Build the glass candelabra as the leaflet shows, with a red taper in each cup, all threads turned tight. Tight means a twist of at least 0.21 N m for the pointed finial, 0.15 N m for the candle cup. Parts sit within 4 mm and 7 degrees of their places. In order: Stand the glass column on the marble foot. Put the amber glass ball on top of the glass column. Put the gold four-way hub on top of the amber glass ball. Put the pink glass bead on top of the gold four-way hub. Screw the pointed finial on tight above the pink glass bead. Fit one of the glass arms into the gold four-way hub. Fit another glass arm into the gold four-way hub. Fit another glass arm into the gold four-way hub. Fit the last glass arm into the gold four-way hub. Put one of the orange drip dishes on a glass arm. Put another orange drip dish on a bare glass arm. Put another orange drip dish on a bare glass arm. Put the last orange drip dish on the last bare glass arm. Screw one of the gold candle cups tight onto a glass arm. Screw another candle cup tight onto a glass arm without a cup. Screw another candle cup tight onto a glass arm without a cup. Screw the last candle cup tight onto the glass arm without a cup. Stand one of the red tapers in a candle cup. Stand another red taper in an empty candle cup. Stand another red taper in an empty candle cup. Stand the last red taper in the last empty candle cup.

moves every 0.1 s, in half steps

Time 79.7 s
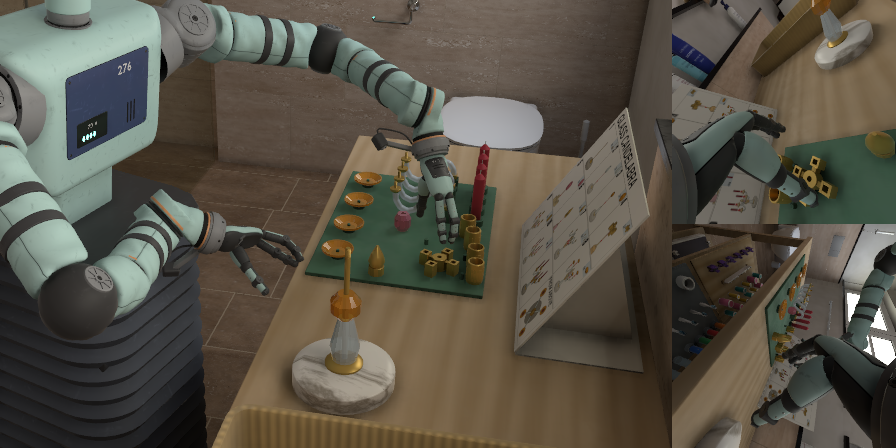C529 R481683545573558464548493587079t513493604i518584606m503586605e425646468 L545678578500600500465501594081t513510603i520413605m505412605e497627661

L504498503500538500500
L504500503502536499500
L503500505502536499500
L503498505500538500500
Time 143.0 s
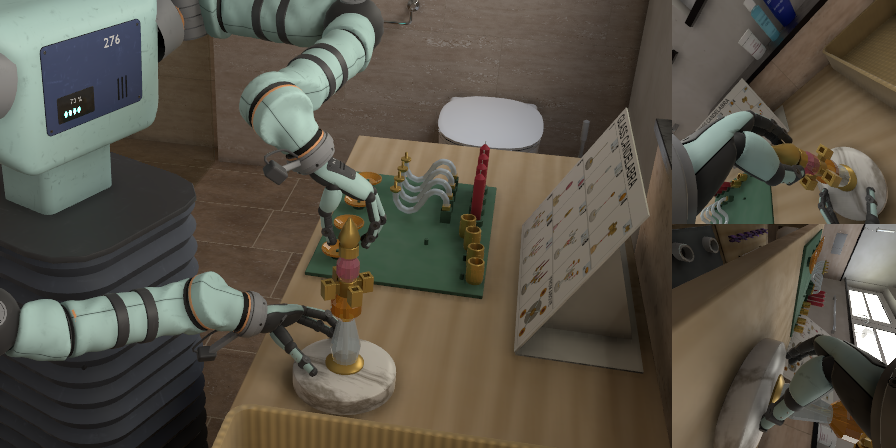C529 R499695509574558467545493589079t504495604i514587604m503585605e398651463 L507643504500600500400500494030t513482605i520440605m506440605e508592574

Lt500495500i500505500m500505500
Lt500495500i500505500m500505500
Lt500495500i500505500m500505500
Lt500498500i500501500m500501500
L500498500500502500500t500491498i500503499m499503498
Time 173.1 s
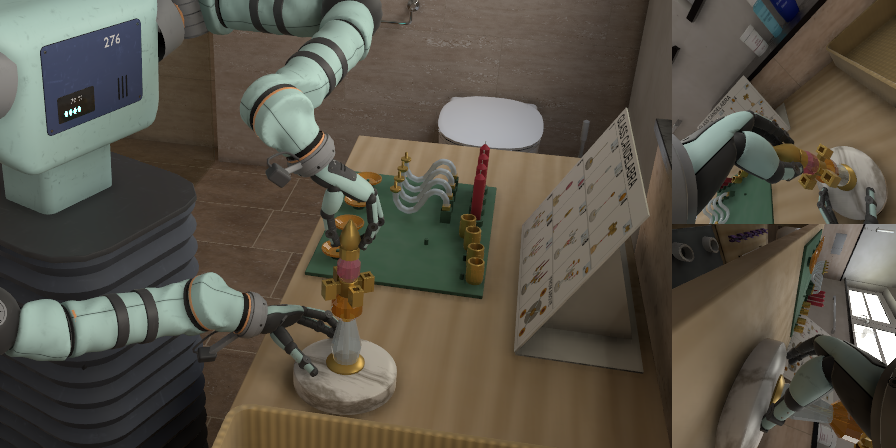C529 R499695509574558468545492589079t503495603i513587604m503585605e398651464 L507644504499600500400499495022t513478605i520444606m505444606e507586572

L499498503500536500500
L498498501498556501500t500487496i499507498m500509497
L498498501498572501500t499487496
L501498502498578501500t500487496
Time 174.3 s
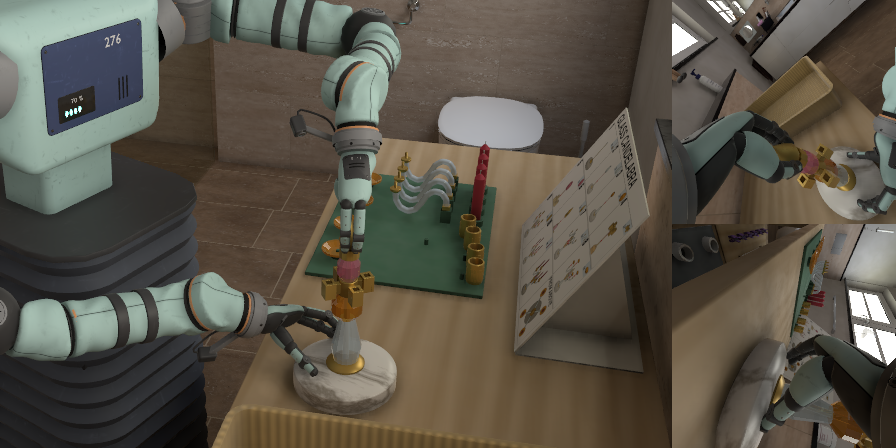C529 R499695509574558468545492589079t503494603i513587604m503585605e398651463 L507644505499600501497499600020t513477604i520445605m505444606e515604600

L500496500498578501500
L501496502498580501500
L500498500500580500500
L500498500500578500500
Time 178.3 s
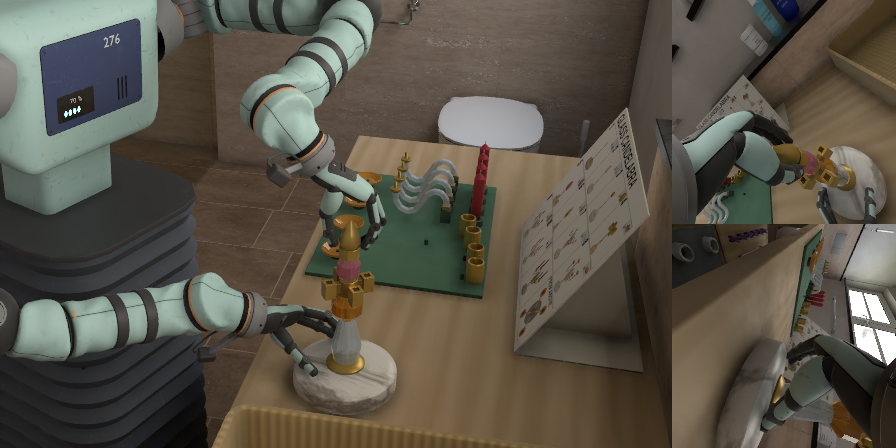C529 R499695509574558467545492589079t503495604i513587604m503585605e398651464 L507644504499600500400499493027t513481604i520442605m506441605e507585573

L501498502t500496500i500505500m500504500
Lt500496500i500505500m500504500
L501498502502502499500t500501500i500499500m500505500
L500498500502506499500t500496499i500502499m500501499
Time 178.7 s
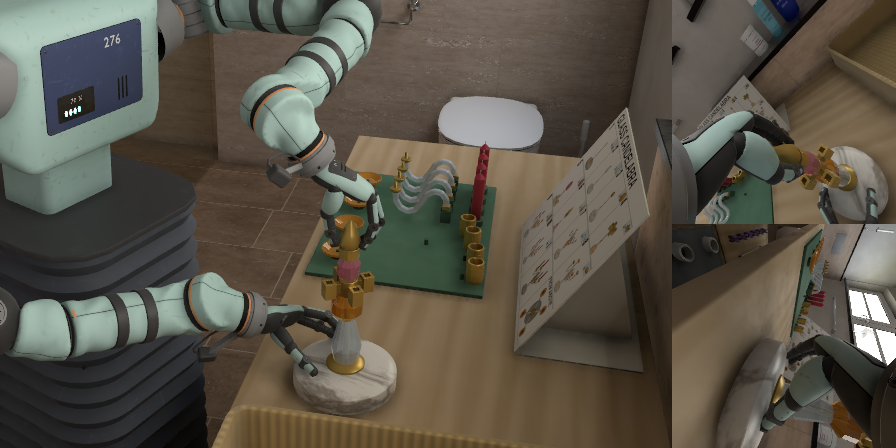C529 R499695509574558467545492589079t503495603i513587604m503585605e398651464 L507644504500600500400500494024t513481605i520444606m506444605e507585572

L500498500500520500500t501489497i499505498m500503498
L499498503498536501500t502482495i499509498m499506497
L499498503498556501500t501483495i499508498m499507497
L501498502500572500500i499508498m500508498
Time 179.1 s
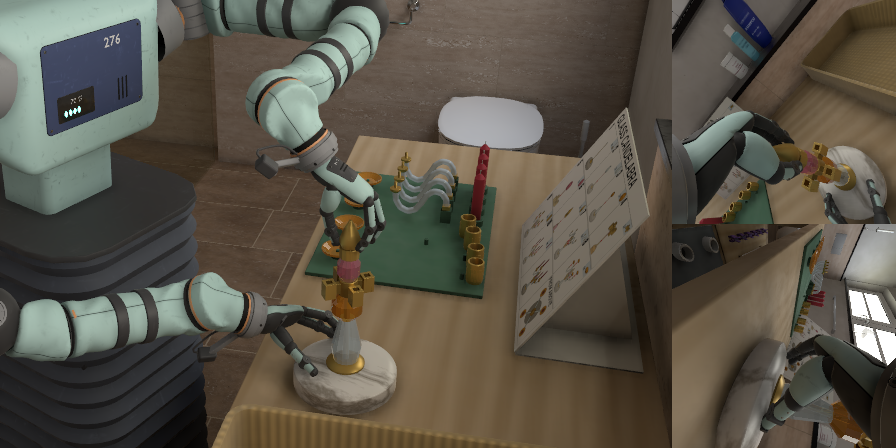C529 R499695509574558467545493589079t503495603i513587604m503585605e398651464 L507644504499600500404499528020t514477604i520445605m505444604e510590579

L501498502500578500500i499509498
L501496502498578501500
L501496502498578501500
L501498502498580501500
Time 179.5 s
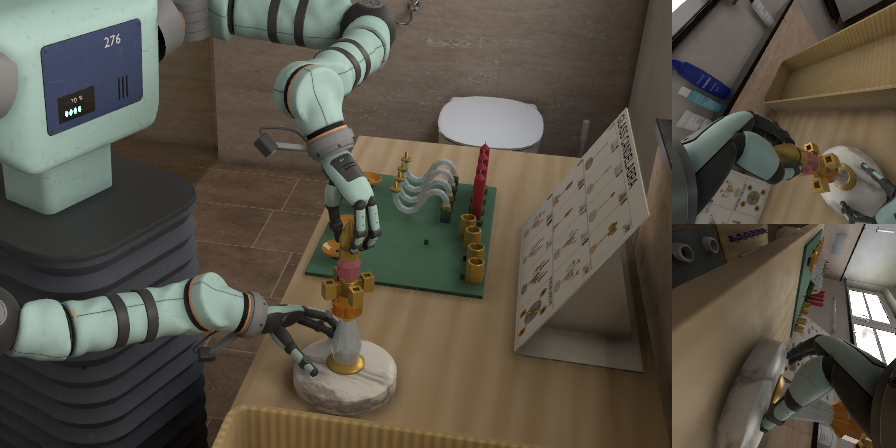C529 R499695509574558467545493589079t503495603i513587604m503585605e398651464 L507644504500600501436499577020t514477604i521446605m506444605e514598592

L501498502498580501500
L501496502499578503500
L501496502499578503500
L500498500498578501500
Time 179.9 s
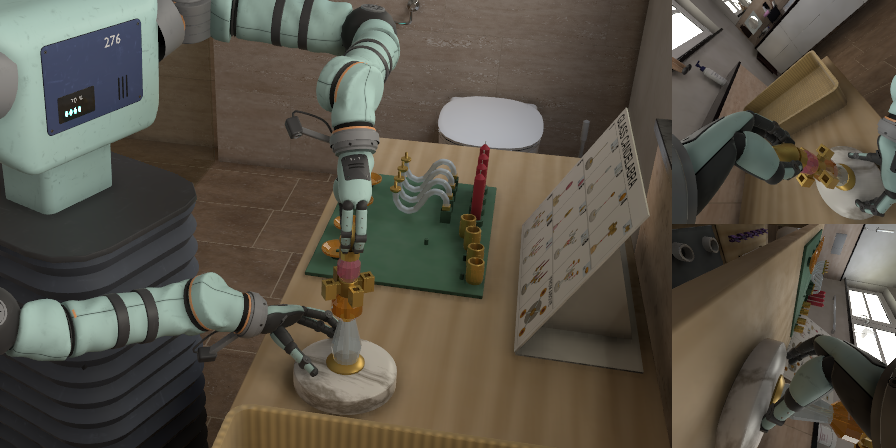C529 R499695509574558467545493589079t503495603i513587604m503585605e398651464 L507644505499600501490499600020t514477604i521446606m506444605e515602600

L500498500498580501500
L501496502498580501500
L500496500499578503500
L500498500501578502500
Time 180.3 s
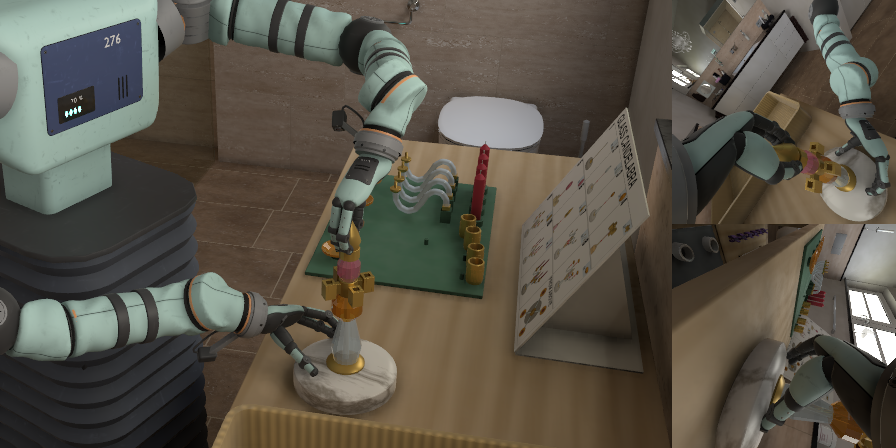C529 R499695509574558467545493589079t503495603i513587604m503585605e398651464 L507644505499600500548500588020t514477604i521446606m506444605e514606597

L500498500500578500500
L500496500500578500500t499485496i498508497m499508497
L500496500500578500500
L500498500500576500500
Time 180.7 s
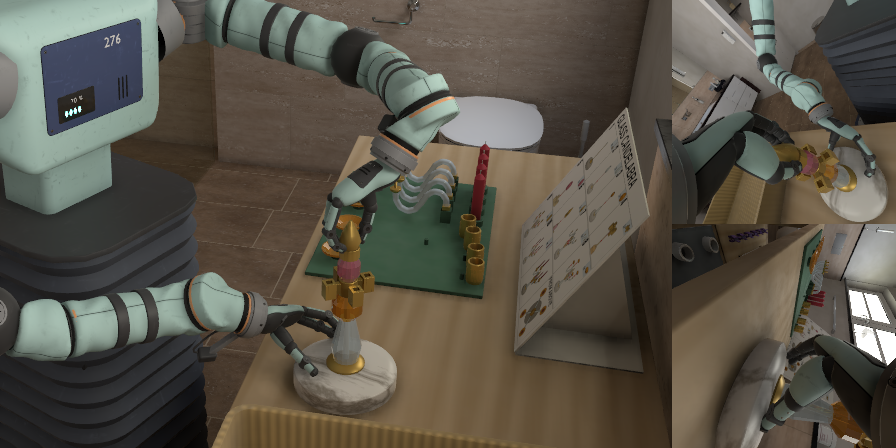C529 R499695509574558467545493589079t503495603i513587604m503585605e398651464 L507644505499600500589501546020t513477604i520445605m505444605e511607584

L500496500500564500500
L500496500500548500500t499489497i499506498m500506498
L500496500502526499500t500496499i500502499m500502499
L498496501502510499500t500501500i500499500m500499500
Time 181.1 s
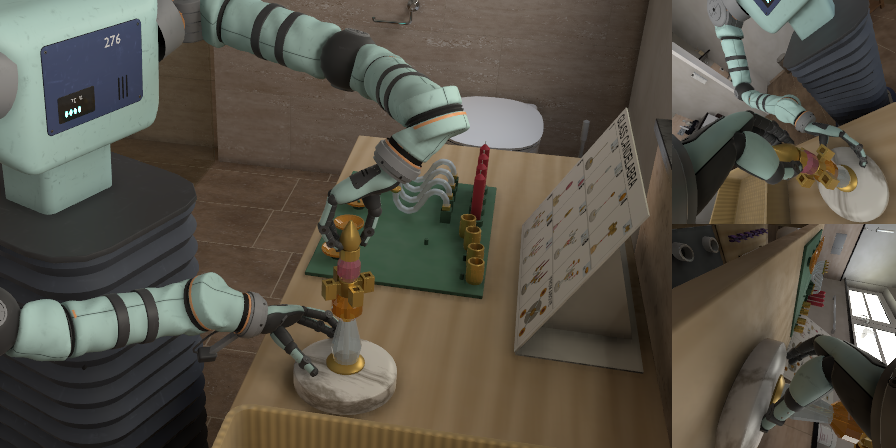C529 R499695509574558467545493589079t503495603i513587604m503585605e398651464 L507644505499600500598501517021t514478604i520445605m505443605e507604574

Lt500501500i500499500m500499500
Lt500501500i500498500m500498500
L500498500t500502500i500498500m500497500
Lt500505500i500494500m500494500
Lt499511500i500490500m500491500
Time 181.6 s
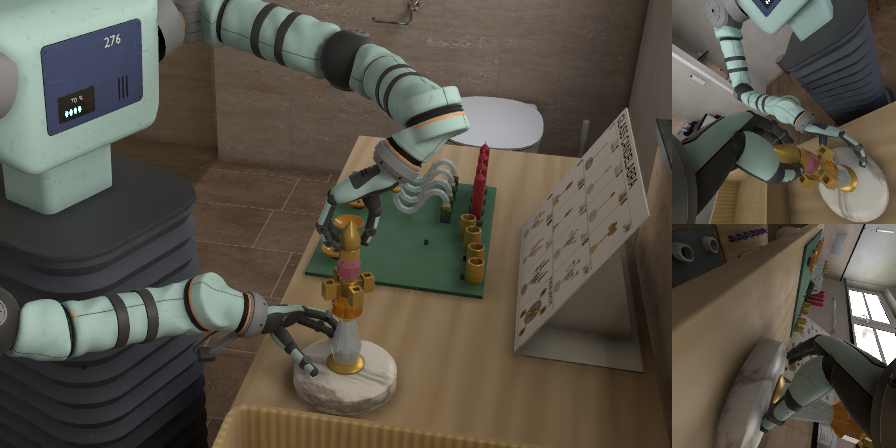C529 R499695509574558468545492589079t503495603i513587604m503585605e398651464 L507644505499600500599501517028t514481604i520441605m505440605e507604573

Lt499508500
Lm501496500
Lt500501500
hold
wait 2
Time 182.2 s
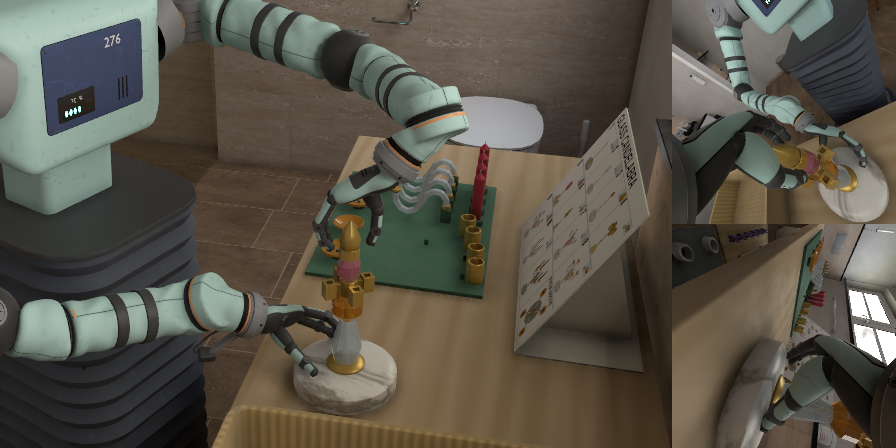C529 R499695509574558468545493589079t503495603i513587604m503585605e398651464 L507644505499600500599501517043t513489604i520433605m506433605e507604573

L499496503500486500500
L499496503500468500500
L499498503500440500500
L500498500501412502500
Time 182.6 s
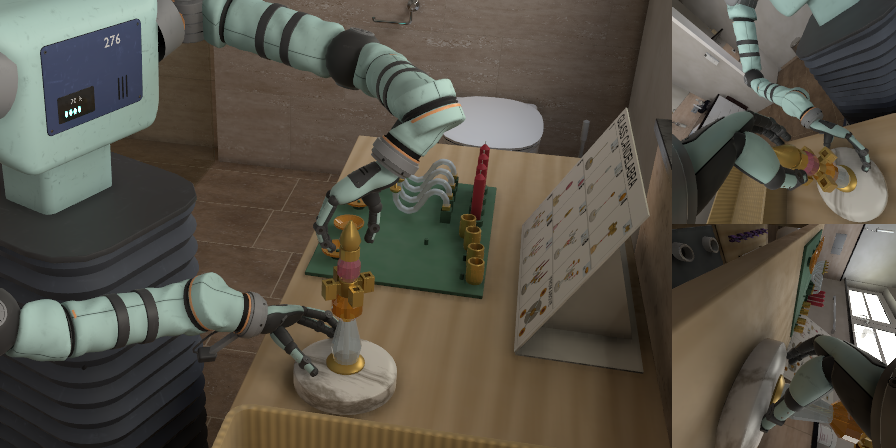C529 R499695509574558468545492589079t503495603i513587604m503585605e398651464 L507644505500600501591500541043t513489604i520433605m506433605e510606581

L500498500501400502500
L500498500500400500500
L500498500499400498500
L498498501500398500500
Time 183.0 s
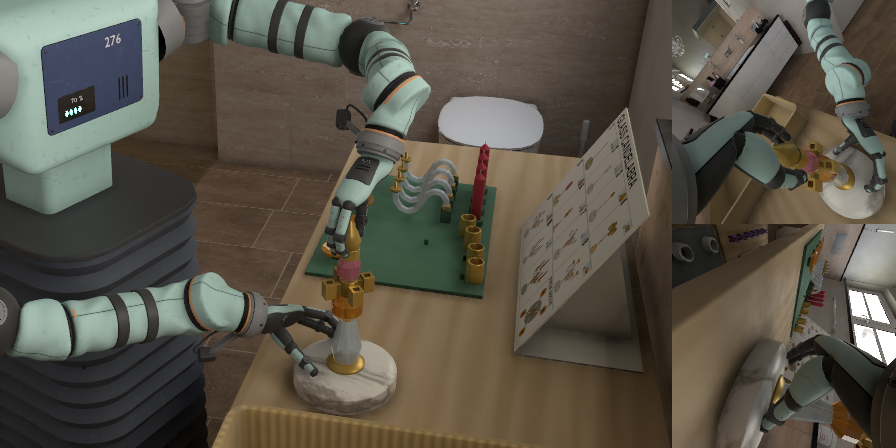C529 R499695509574558468545492589079t503494603i513587604m503585605e398651464 L507644505500600502537499593043t513489604i520433605m506433605e514605597

L497498499498398501500
L499498498497400499500
L499498498500400500500
L499496498500400500500
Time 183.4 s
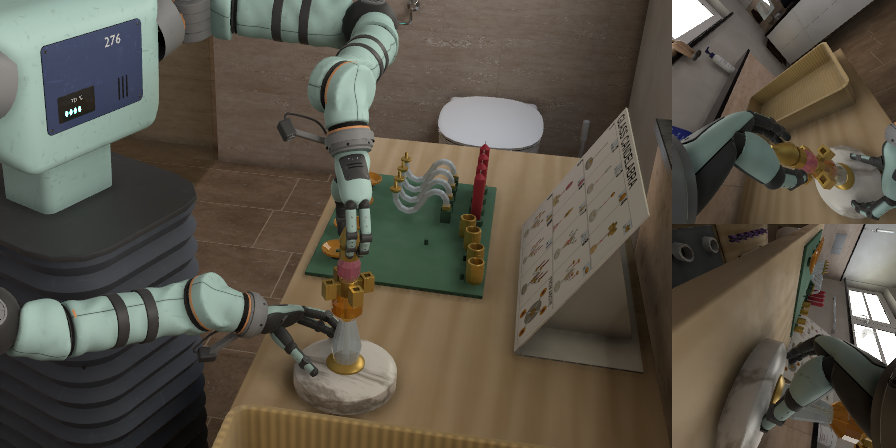C529 R499695509574558468545492589079t503494603i513587604m503585605e398651464 L507644505498600501462499592043t513489604i520433605m506433605e515598598

L501496497501398497500
L501498497502398499500t500497500i500503500m500503500
L501498497502398499500t500494500i500505500m500505500
L502496499504402498500m500505500
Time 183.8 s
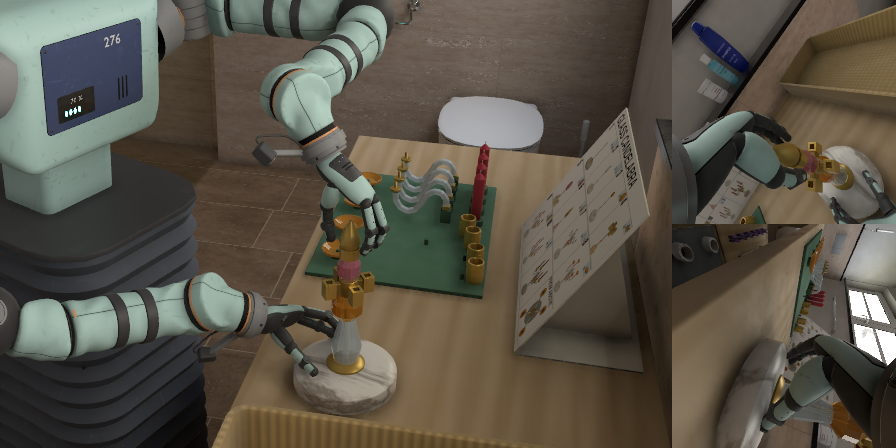C529 R499695509574558468545492589079t503494603i513587604m503585605e398651464 L507644504498600499408498539039t513487604i520435605m506435605e512591584

L500496500504418498500t500495500i500505500m500505500
L500496500504440498500t500496500i500505500m500505500
L501496502504468498500t500496500i500505500m500505500
Lt500496500i500505500m500505500
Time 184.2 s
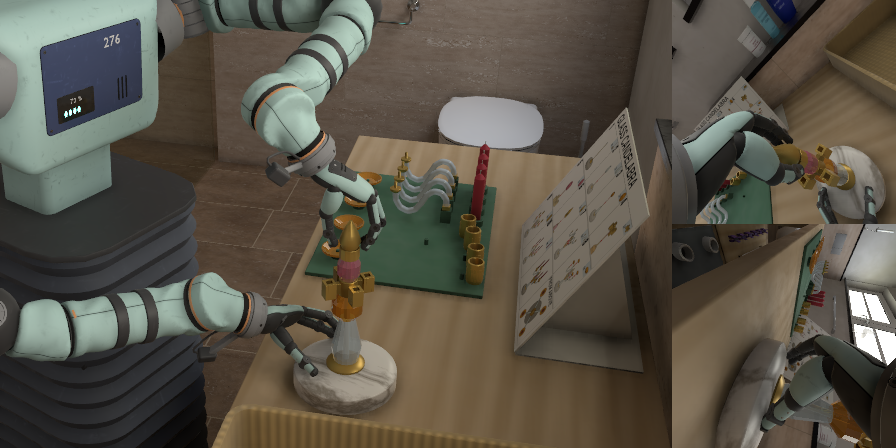C529 R499695509574558468545492589079t503495604i513587604m503585605e398651464 L507644504499600500400499495027t513481604i520441605m506441605e507584572

L501498502t500496500i500505500m500505500
Lt500501500i500505500m500501500
Lt500495499i499502500m500503499
L498498501500504500500t501482495i498507498m499508497
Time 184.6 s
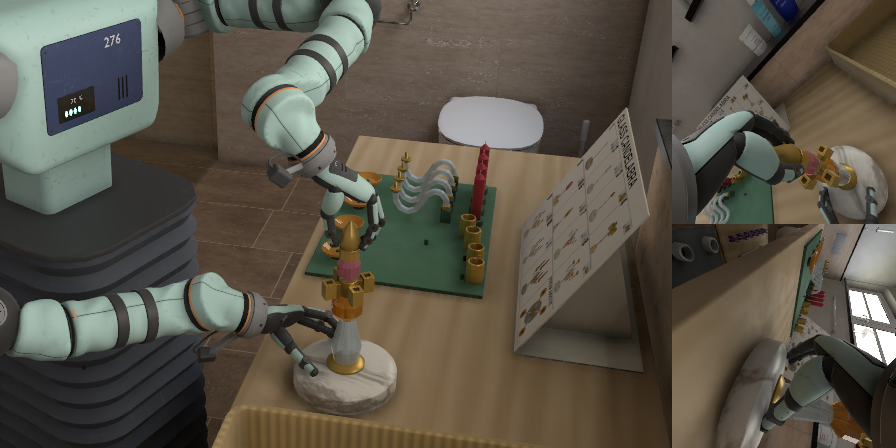C529 R499695509574558467545493589079t503495603i513587604m503585605e398651464 L507644504499600501400499495023t513480604i520445606m506444606e507583572

L498498501500520500500t503471489i498512495m499514494
L500498500500536500500t503470487i498515494m499516492
L501496502498554501500t503470487i498516494m499517492
L501494502498568501500t502471488m499516493
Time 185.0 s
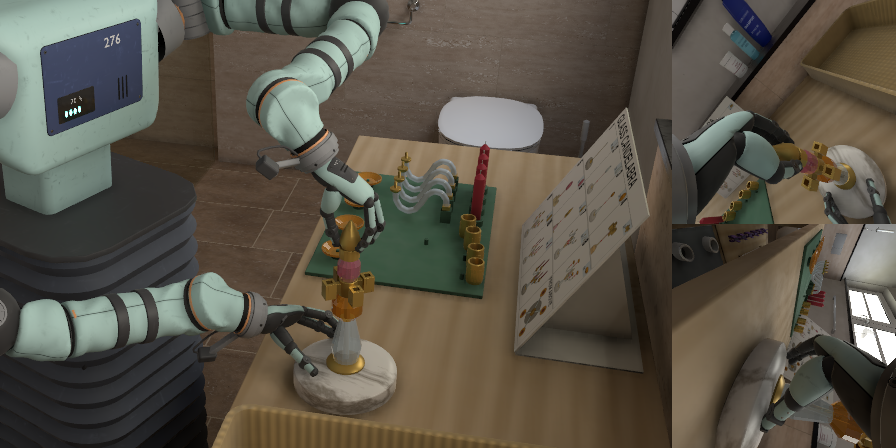C529 R499695509574558467545493589079t503495603i513587604m503585605e398651464 L507644504499600501404499527018t514476604i520446605m504445605e510588578

L501496502498576501500
L499496503498576501500
L499494503498576501500
L499496503498576501500
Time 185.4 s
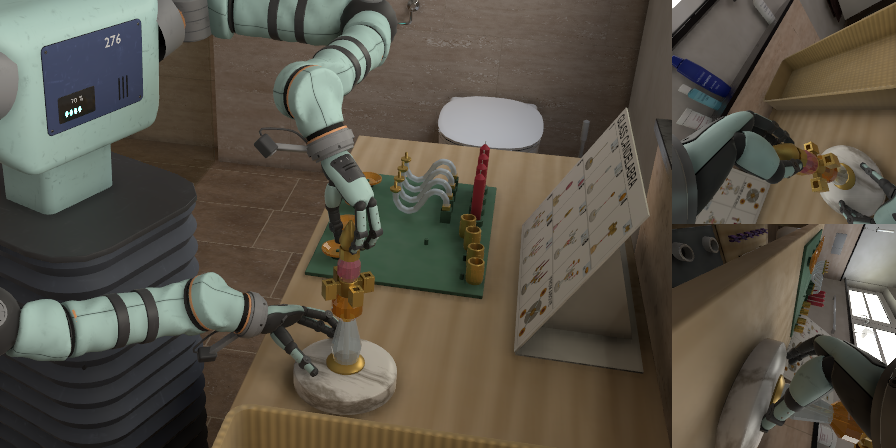C529 R499695509574558467545493589079t503495603i513587604m503585605e398651464 L507644504499600501434499575018t515476604i520446605m503445605e514596592

L499496503498576501500
L499496503498576501500t500472487
L501496502498576501500
L501496502498576501500
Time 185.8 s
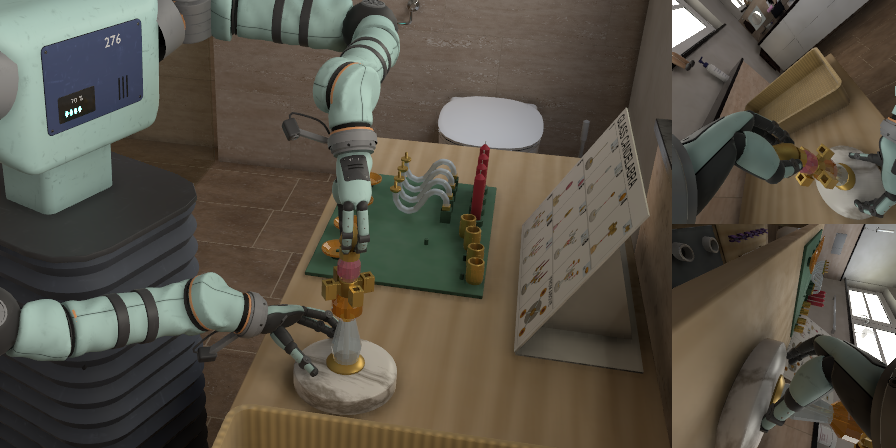C529 R499695509574558467545493589079t503495603i513587604m503585605e398651464 L507645505500600501486499599018t515476604i520446605m503445605e515600600

L501496502499576503500t499472488e498524501
L500494500499576503500
L500496500499576503500
L500496500498576501500
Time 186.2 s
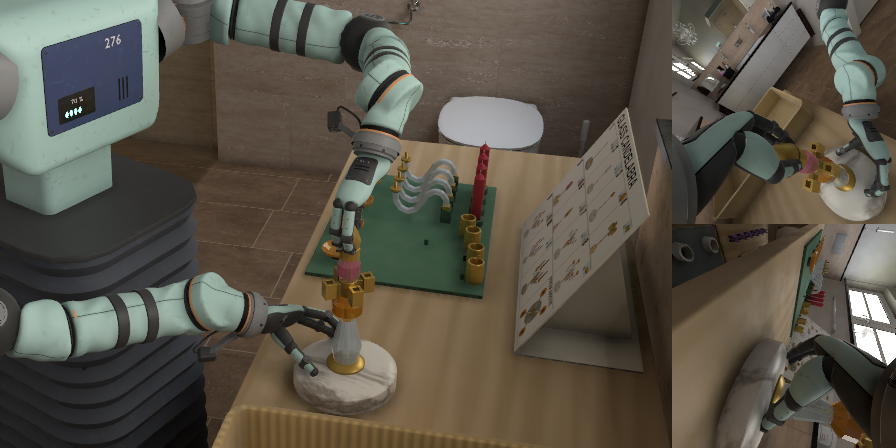C529 R499695509574558467545493589079t503495603i513587604m503585605e398651463 L507645505499600500543500590018t514476604i520446605m503445605e514605598

L500496500500576500500
L500496500501574502500
L500494500501568502500
L498494501500558500500
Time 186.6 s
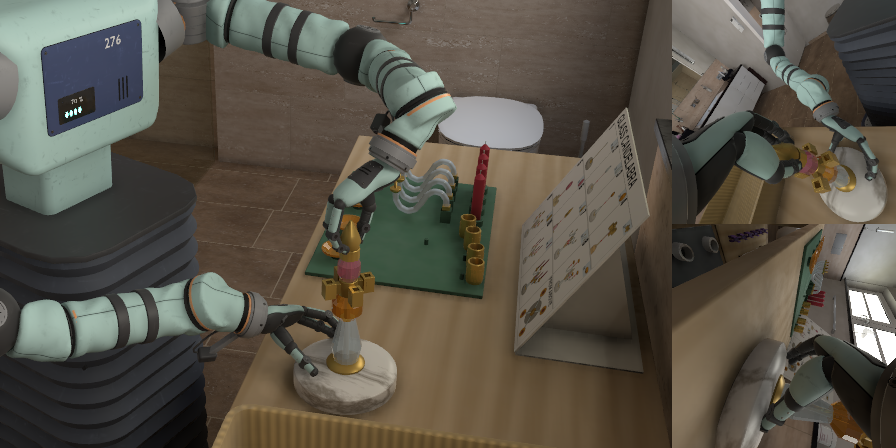C529 R499695509574558468545492589079t503495603i513587604m503585605e398651464 L507645505499600500583501556018t514476604i520446605m503445605e512607587

L498494501500550500500t498472488i498516494
L498494501500544500500
R499510498 L498494501500538500500
L498494501500532500500
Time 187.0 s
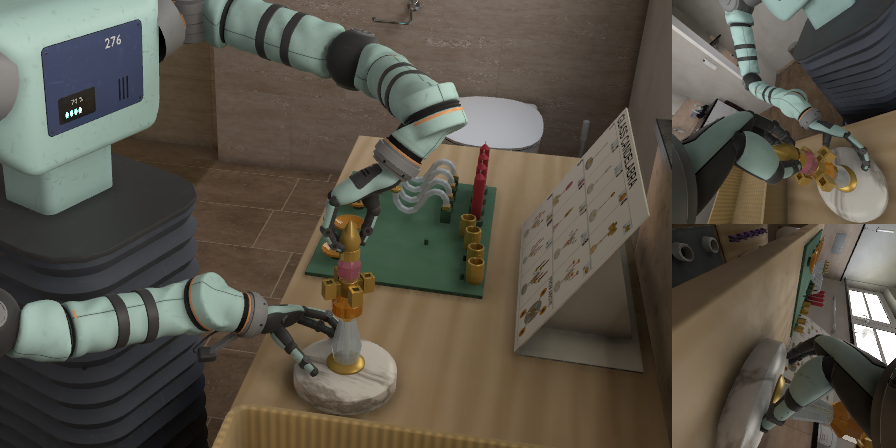C529 R499695509574558467545493589079t503494603i513587604m503585605e398651463 L507645505499600500596501528017t513476604i522447605m503445605e509605578

L498494501500524500500
L497494499502518499500
hold
hold
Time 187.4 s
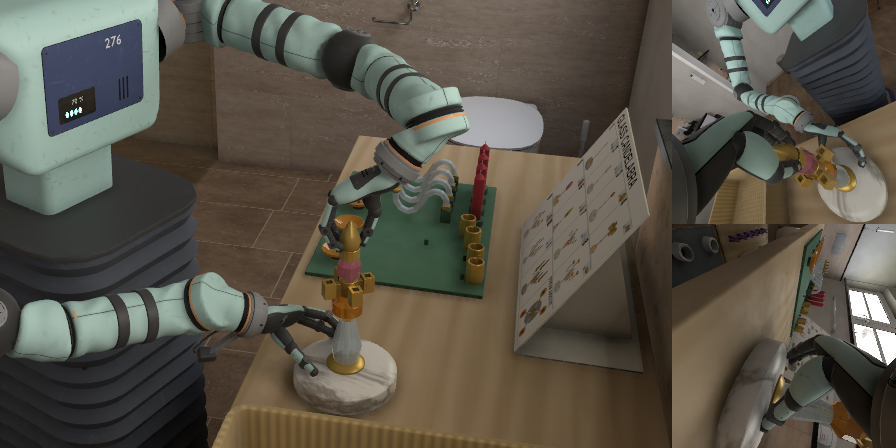C529 R499695509574558467545493589079t503494603i513587604m503585605e398651463 L507645505499600500598501517017t513476604i522447605m503445605e507604574

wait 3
Lt498485496i498507498m501509497
Lt500499500i500501500m500501500
Lt500501500i500499500m500499500
L500496500t500501500i500498500m500498500
Lt499501499m500498499
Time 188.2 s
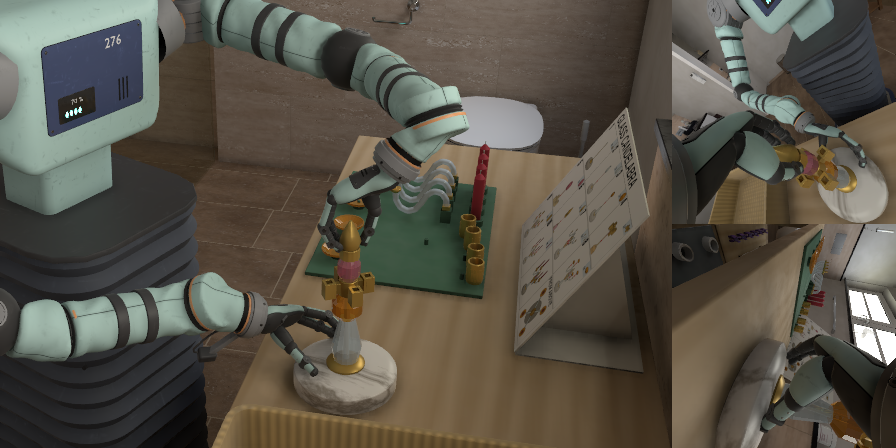C529 R499695509574558468545492589079t503495603i513587604m503585605e398651463 L507644505499600500598501517022t514479604i522445605m503443606e507604573

Lt499501499i500498499m500497499
Lt499507500i500491500m500492500
Lt499510500i500487500m501491500
Li498491500m502494500
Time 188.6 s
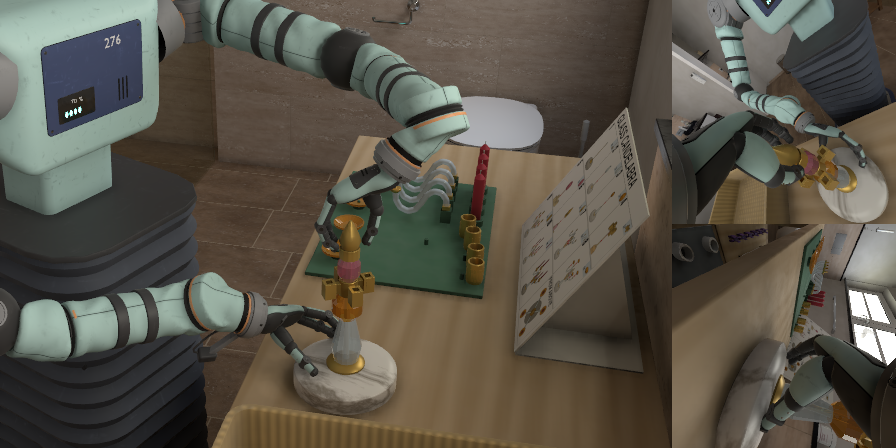C529 R499695509574558468545492589079t503495603i513587604m503585605e398651464 L507644505499600500598501517035t513485604i522437605m503436605e507604573

Lt500504500
Lt500500501i499500500
Lm501500500
Lt500499500
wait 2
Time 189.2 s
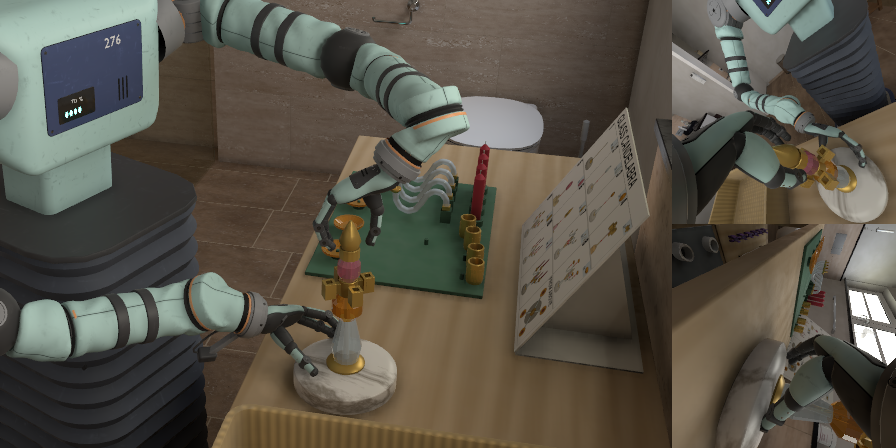C529 R499695509574558468545492589079t503495603i513587604m503585605e398651464 L507644505499600500598501517041t512488604i520434605m505434605e507604573

L498498501500488500500t500501500i500499500m500499500
L498498501500470500500
L501498502500446500500
L501498502500424500500
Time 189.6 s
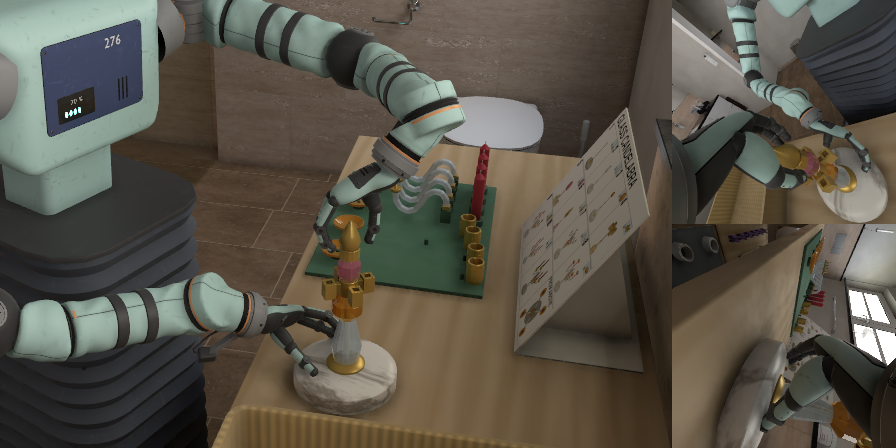C529 R499695509574558468545492589079t503495603i513587604m503585605e398651464 L507644505500600501592500540043t512488604i520433605m505433605e510606580

L499498503500416500500
L498498501498414501500
L500498500498414501500
L500498500500414500500t500497500i500503500m500502500
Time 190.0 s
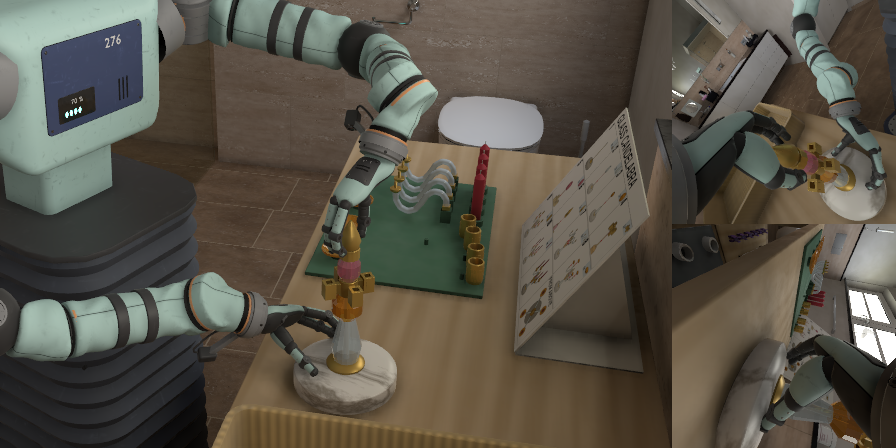C529 R499695509574558468545492589079t503494603i513587604m503585605e398651463 L507644505500600501549500587043t512488604i520433605m505433605e514606595

L499498498500414500500t500495500i500505500m500505500
L499498498498416501500
L500498500498430501500t500495500i500504500m500505500
L500498500498450501500t500496500i500504500m500505500
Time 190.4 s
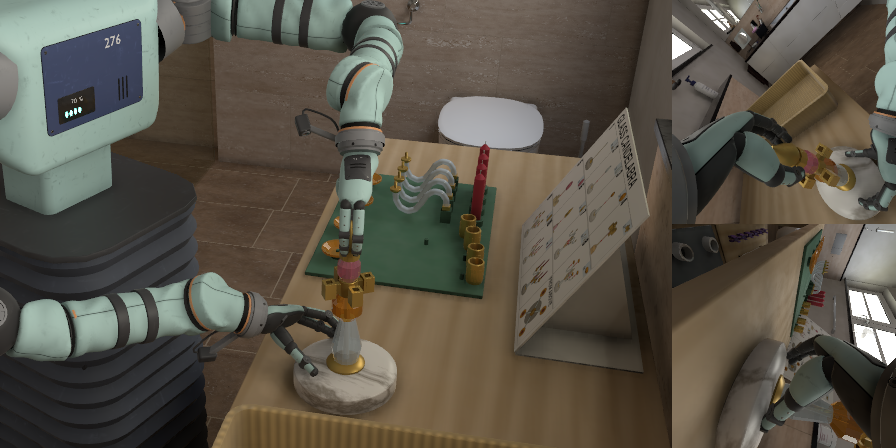C529 R499695509574558468545492589079t503495603i513587604m503585605e398651463 L507644505499600500491500600033t512484604i520438605m505438605e515600601

L499498498500472500500t500496500i500504500m500505500
Lt500496500i500504500m500505500
L498498501t500496500i500504500m500505500
L499498503500502500500t500496500i500504500m500499500
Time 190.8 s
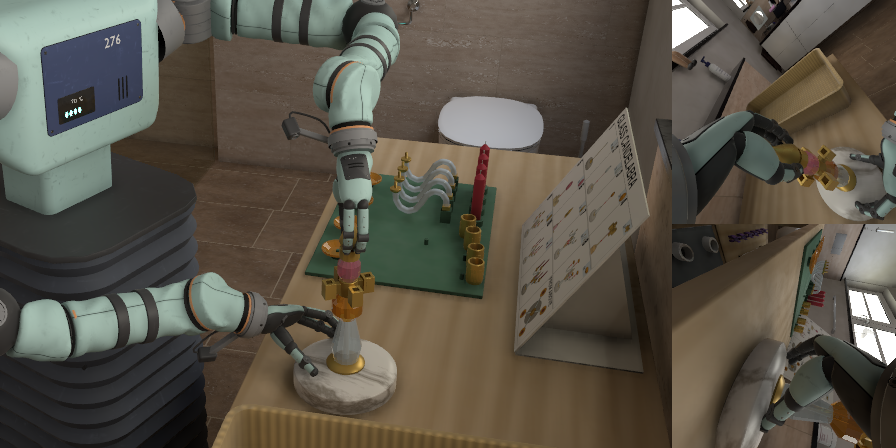C529 R499695509574558468545492589079t503494603i513587604m503585605e398651463 L507644504499600500478500598025t513480605i520442605m505443606e515599600

Lt500501500i499504500m500499500
L500498500501504502500t501494499i499502500m500505499
L500498500500516500500t502483495i498507498m500511496
L500498500500532500500t502477492i498510496m500513495
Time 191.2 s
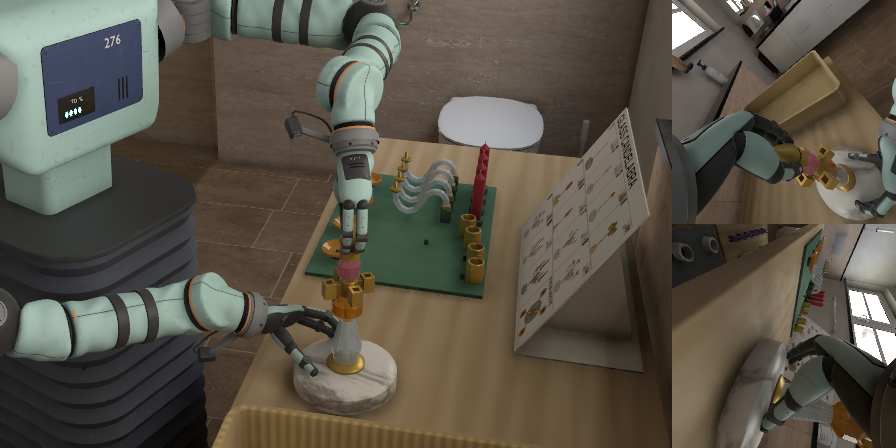C529 R499695509574558468545492589079t503495603i513587604m503585605e398651463 L507644504499600500484500599022t513478604i520444605m505443605e515599600

L499498503498548501500i499510497
L498496501498562501500t500478493i499511497
L498496501500566500500t499478492i499512497m499512496
L498496501500568500500t498479493i499511497
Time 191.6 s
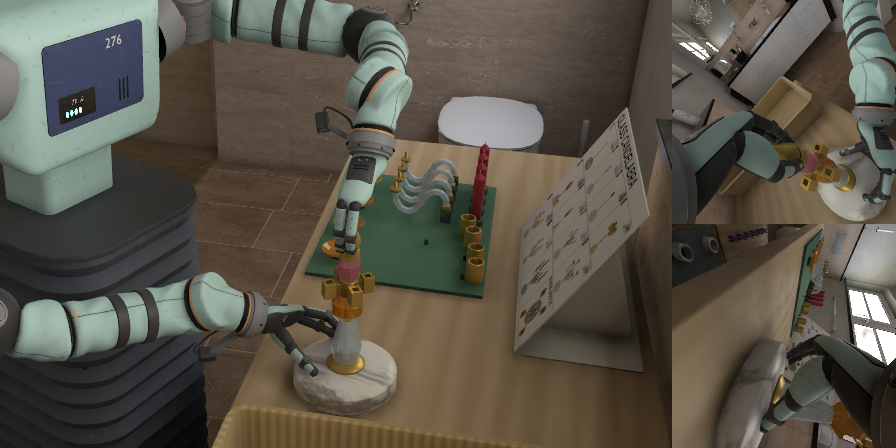C529 R499695509574558467545493589079t503494603i513587604m503585605e398651463 L507644505499600500526500596019t516476604i520444605m505444605e515603599

L498496501500568500500t497478492i498512496
L500496500498566501500t496480493i498510497
L500496500498560501500t496477491i498512496m501513494
L498496501499556498500t496474489i499514495m501514493
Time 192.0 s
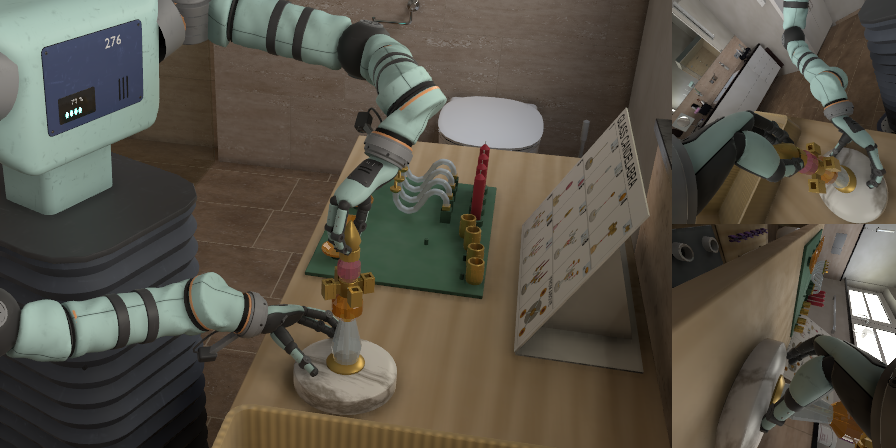C529 R499695509574558467545493589079t503494603i513587604m503585605e398651464 L507645505498600500569501573018t517475604i519445605m504445605e513606591

L498496501499550498500t496472488i499515495m501515493
L498494501500542500500t495472487
L499494503502536499500
L499494503502532499500t494472487i497513495
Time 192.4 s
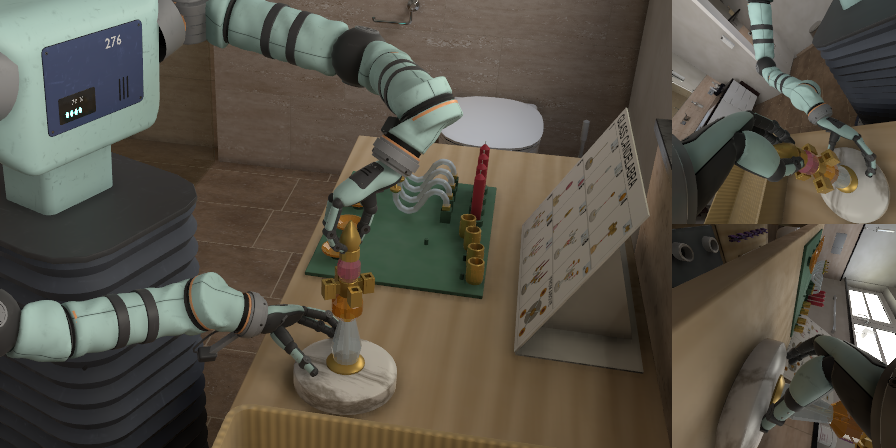C529 R499695509574558467545493589079t503494603i513587604m503585605e398651464 L507645505498600499588502547017t518475604i521446605m505445605e511606583

L499494503502524499500
L498494501501518497500
Lt492473487
hold
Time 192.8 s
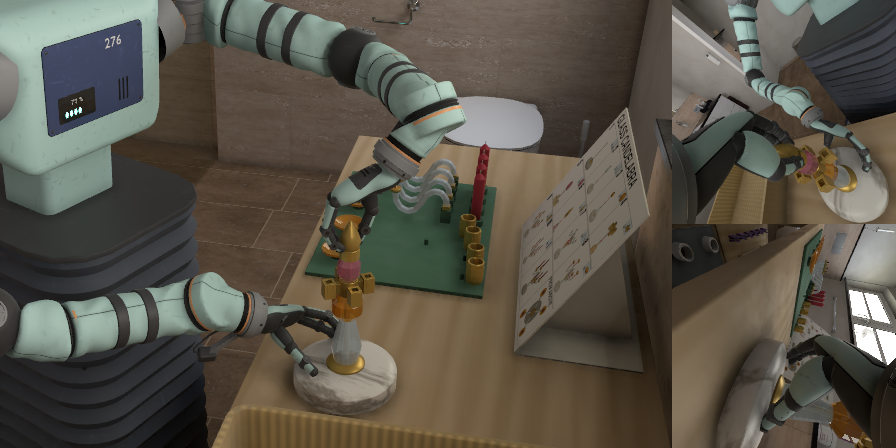C529 R499695509574558467545493589079t503494603i513587604m503585605e398651464 L507645505499600500594501535016t518474604i520446605m505445605e509605579

hold
hold
Lt490473487
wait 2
Lt496486495i499506498m500508497
Lt501500500i500501500m500501500
Lt500501500i500499500m500499500
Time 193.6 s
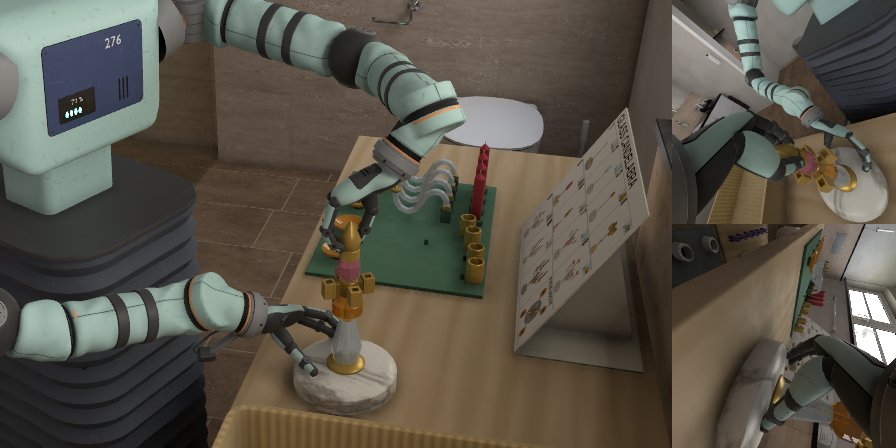C529 R499695509574558467545493589079t503494603i513587604m503585605e398651464 L507645505499600500594501535018t519475604i520445605m505444605e509605579

Lt499501500i500499500m500499500
Lt498501500i500498500m500498500
Lt499502500i500498500m500498500
Lt496509500i500491500m500491499
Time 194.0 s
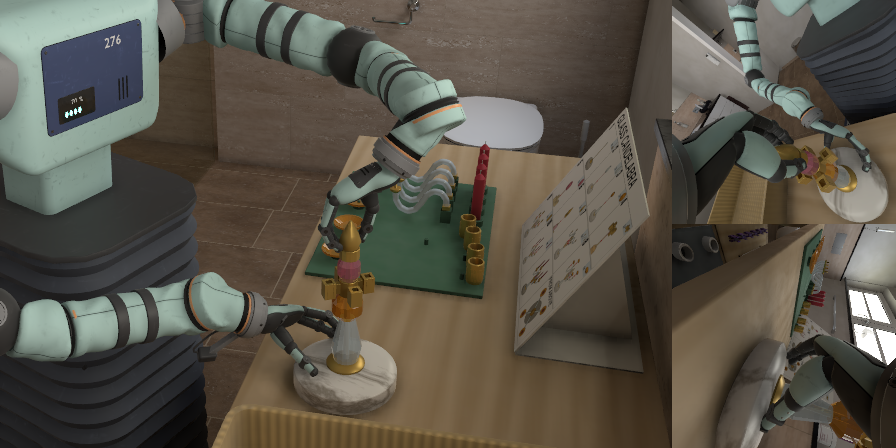C529 R499695509574558467545493589079t503494603i513587604m503585605e398651464 L507644505499600500594501534024t519479604i520442605m505441606e509605579

Lt494512500i500490500m500490499
Lt495509500i500493500m500494500
Lt497504500
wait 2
Lt499499500
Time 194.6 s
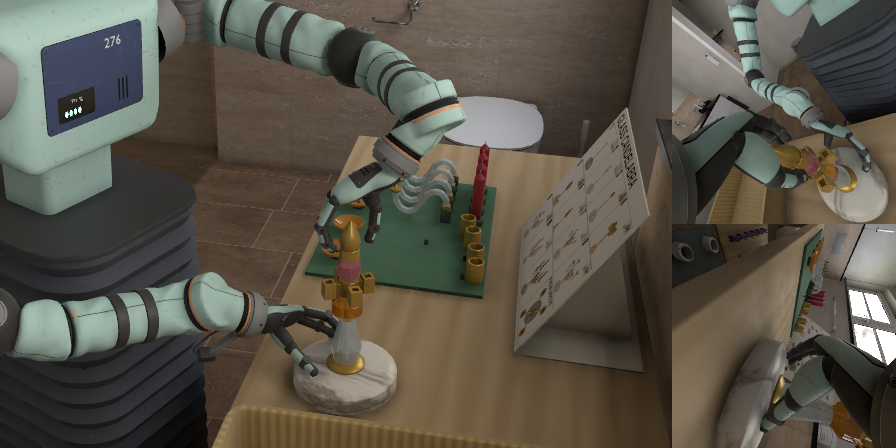C529 R499695509574558467545493589079t503495603i513587604m503585605e398651464 L507644505499600500594501534041t513488604i520434605m505434606e509605579

hold
Lm501500500
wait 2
L500498500501488502500t500501500i500499500m500499500
L500498500501472502500
L501498502500454500500
